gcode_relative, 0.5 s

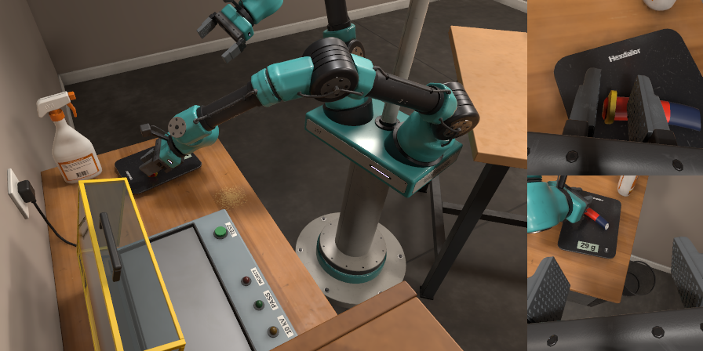R 494 -272 1185, 87 -10 -49, 12 -91 39, 94. L 776 -231 930, 70 -45 -55, -54 -84 0, 28. Camera 1032 600 1659, -45 -56 -69, -77 63 -1

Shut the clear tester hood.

T2 G91 G1 X0.0 Y4.9 Z25.0 A-0.2 B-1.8 C-0.5 S27.7
